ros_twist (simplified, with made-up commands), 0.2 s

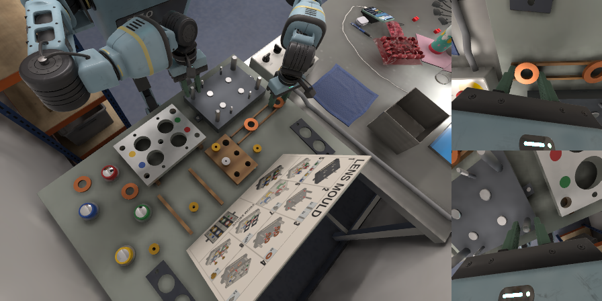R 397 -32 68, 21 -2 -98, -9 -100 0, 30. L 563 217 23, -1 0 -100, -9 -100 0, 46. Base. Camera 837 -252 712, -29 27 -92, 57 82 6

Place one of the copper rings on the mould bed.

right_twist: {linear: {x: 0.000, y: 0.000, z: 0.000}, angular: {x: 0.00, y: 0.00, z: 0.00}}
right_gripper: {position: 0.033}
left_twist: {linear: {x: 0.000, y: 0.000, z: 0.000}, angular: {x: 0.00, y: 0.00, z: 0.00}}
left_gripper: {position: 0.038}
cmd_vel: {linear: {x: 0.000, y: 0.000}, angular: {z: 0.00}}
